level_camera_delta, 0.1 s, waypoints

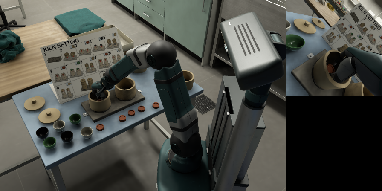R -217 948 1037, 0 100 0, -69 0 72, 20, tips 15 23 124, 15 71 126, 6 45 65. Base. Camera 1006, 0 66 75, 100 0 0

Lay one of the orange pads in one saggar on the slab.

R500460500500500500502t500497500i500502500m500499503 B500500500
